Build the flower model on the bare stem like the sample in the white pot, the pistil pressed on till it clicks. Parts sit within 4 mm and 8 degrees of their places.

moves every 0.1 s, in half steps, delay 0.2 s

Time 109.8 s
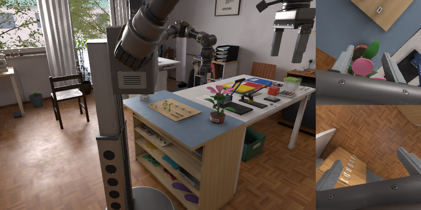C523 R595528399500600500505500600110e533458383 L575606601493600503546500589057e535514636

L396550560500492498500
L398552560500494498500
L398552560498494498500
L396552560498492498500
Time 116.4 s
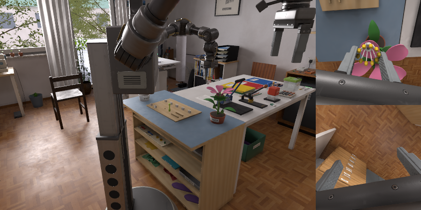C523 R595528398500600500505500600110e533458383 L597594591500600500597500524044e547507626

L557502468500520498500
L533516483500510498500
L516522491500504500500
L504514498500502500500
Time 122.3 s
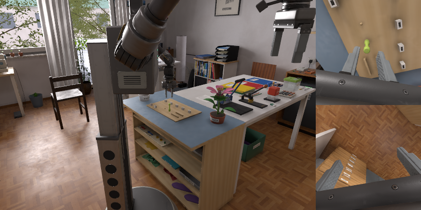C523 R594528399500600500505500600110e533458384 L521642632500600500599500511035e481528650

hold
L502500498
hold
hold
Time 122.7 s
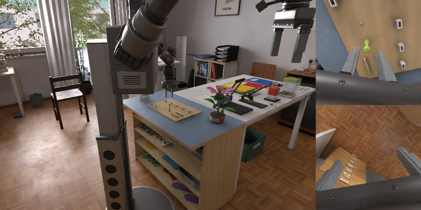C523 R595528399500600500505500600110e533458384 L521642632500600500599500511035e481528650

hold
hold
L502510494
L502524488
L501540482e554508502
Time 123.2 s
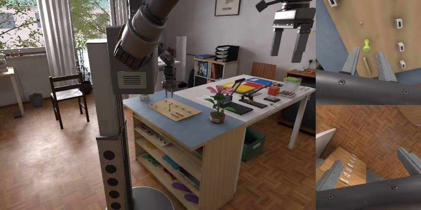C523 R594528399500600500505500600110e533458384 L521643631500600500599500511035e482528650

L501550478e562512500
L501554480
L504548488
L500538496
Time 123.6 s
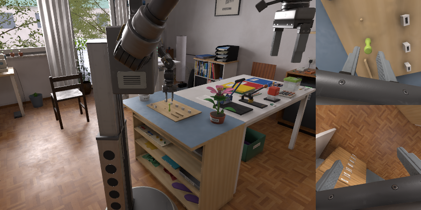C523 R595528399500600500505500600110e533458384 L521652627500600500599500511035e493531650

L498528498
L500516500
hold
hold
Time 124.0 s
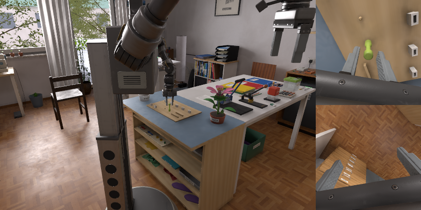C523 R594528399500600500505500600110e533458384 L521658627500600500599500511035e498534649

hold
L498500500500500500465
hold
hold
hold
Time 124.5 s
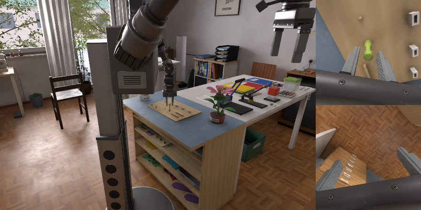C523 R594528399500600500505500600110e533458384 L521658627500600500599500511025e498534649

hold
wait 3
L500484500
L500466500
L502442498
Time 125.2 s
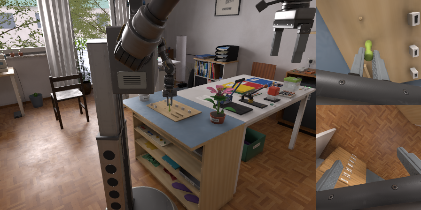C523 R594528399500600500505500600110e533458384 L521658627500600500599500511016e498533649

L506428496
L522424489
L543426478
L569422466
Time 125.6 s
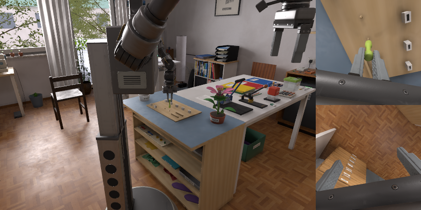C523 R594528399500600500505500600110e533458384 L522646626501600500599499512016e488528650

L585418459
L594412455500498502500
L596410453
L596408451
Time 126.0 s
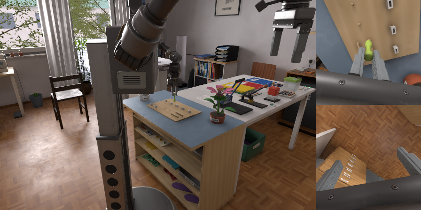C523 R595528399500600500505500600110e533458384 L538628619501600500599499512016e495528649

L596410451
L588416455
Re500500500 L581426457e587468475
L583428457e587448469
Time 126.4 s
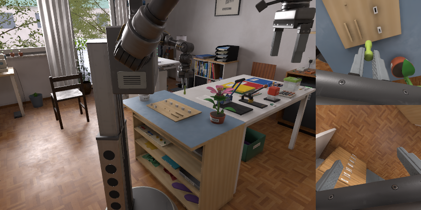C523 R594528399500600500505500600110e533458384 L556611610500600500599500512016e512527646

L592426455e593430461
L602432448e600420444
L612444442500498500500e604412430
L618458442e603416416
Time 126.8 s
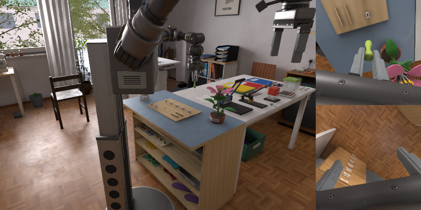C523 R594528399500600500505500600110e533458384 L575596601500600500599500512016e530515638

L618472442e597436411
L608484446
L590492455
L565502468
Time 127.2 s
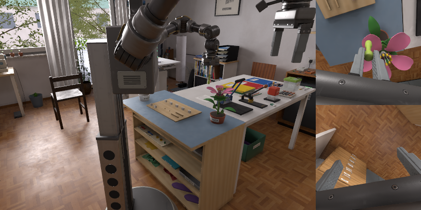C523 R595529399500600500505500600110e533458384 L595590590499600500599501513016e550502621

L539516481
L518522491
L504516498
hold
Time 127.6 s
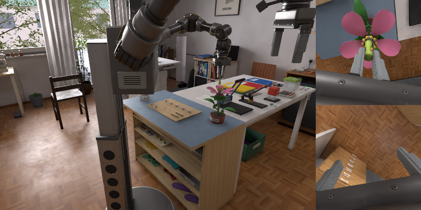C523 R595528399500600500505500600110e533458384 L607591584500600500599500513016e558503614

hold
hold
L502512496
L502526490
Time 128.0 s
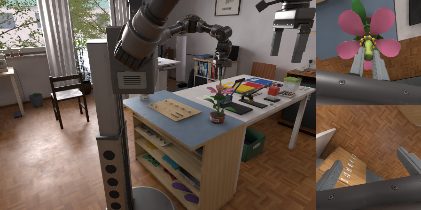C523 R594528399500600500505500600110e533458384 L607593584500600500599500513016e558503614

L502540488
L502544490
L500536494
L500524496
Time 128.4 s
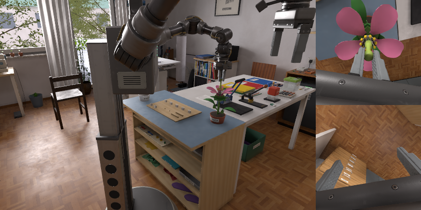C523 R594528399500600500505500600110e533458384 L608598582500600500599500513016e560507612

L498516500
L500514500
L500510500
hold
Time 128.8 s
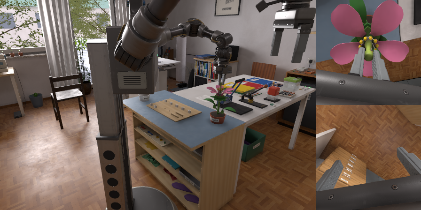C523 R594528399500600500505500600110e533458384 L608604582500600500599500513016e561510612

hold
hold
L500506500
L500512500
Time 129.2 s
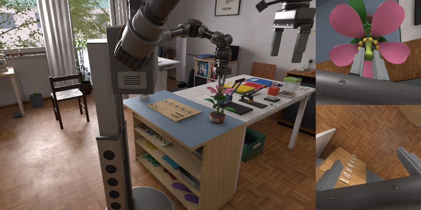C523 R595528399500600500505500600110e533458384 L608605582500600500599500513016e561510612

L500516500
L500520500e506504494
L500526500
L500532502
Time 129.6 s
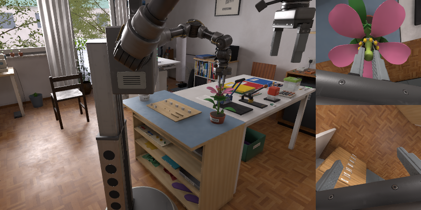C523 R594528398500600500505500600110e533458384 L608605582501600500599499513016e561511612

hold
hold
hold
L500522502
L500512502
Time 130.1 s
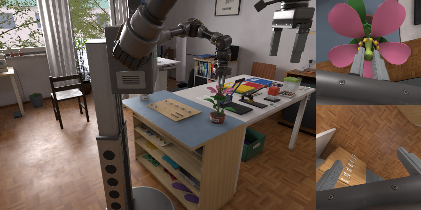C523 R593528398500600500505500600110e533458383 L608606582501600500599499513016e561510612

L500502502
L500494500
L500492500500500502500
hold
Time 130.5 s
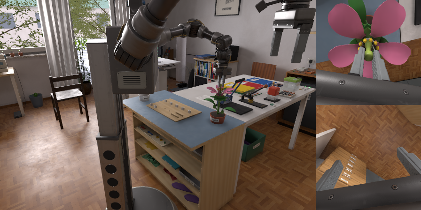C523 R595528399500600500505500600110e533458384 L608606582500600500599500513016e561510612

L498492498
hold
hold
L498492498500500500516
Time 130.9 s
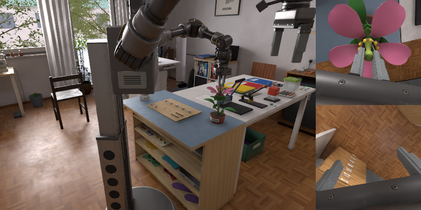C523 R595528399500600500505500600110e533458384 L608606582500600500599500513016e561510612

hold
hold
hold
L498500500
hold
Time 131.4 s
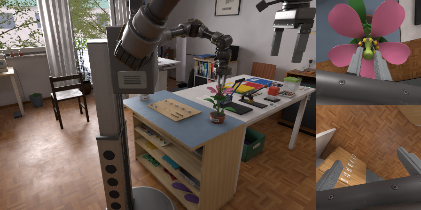C523 R595528399500600500505500600110e533458383 L608604582500600500599500513032e561510612

L500498502500500502518
L500484502
L500464500
L498440498
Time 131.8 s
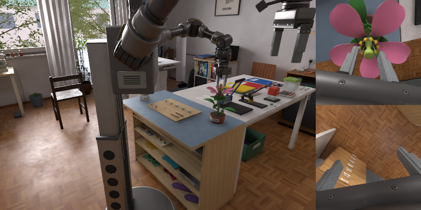C523 R595528399500600500505500600110e533458383 L608604582499600500599501513050e561509612

L498420498
L498412500
L500418500
L500436500e490456492
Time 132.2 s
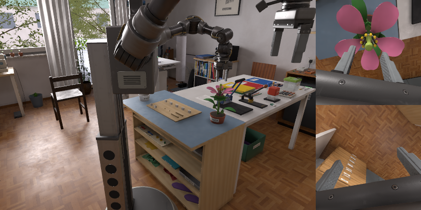C523 R594528399500600500505500600110e533458384 L608589582499600500599501513050e558502612

L500460500e492462490
L500480500
hold
hold
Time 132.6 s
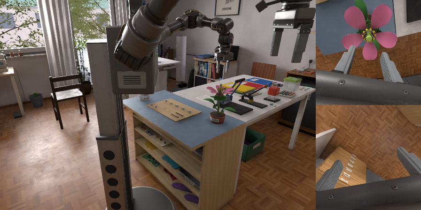C523 R594528399500600500505500600110e533458384 L608580582499600500599501513050e557495611

hold
hold
hold
L498500500
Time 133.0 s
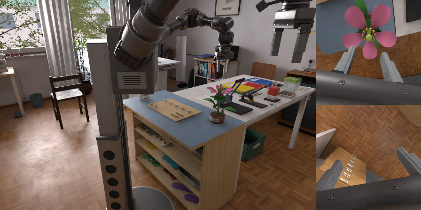C523 R595528399500600500505500600110e533458384 L608580582499600500599501513050e557495611

L498500502
hold
hold
hold
hold
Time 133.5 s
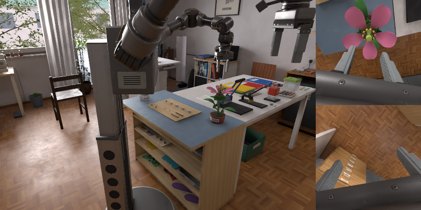C523 R594528399500600500505500600110e533458384 L608580582499600500599501513050e556495611

hold
hold
hold
hold
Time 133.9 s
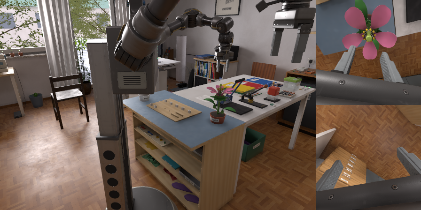C523 R594528399500600500505500600110e533458384 L608580582499600500599501513050e556495611

hold
hold
hold
hold
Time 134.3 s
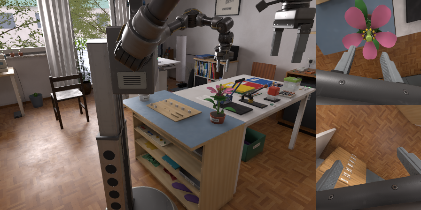C523 R594528399500600500505500600110e533458384 L608580582499600500599501513050e556495611

done
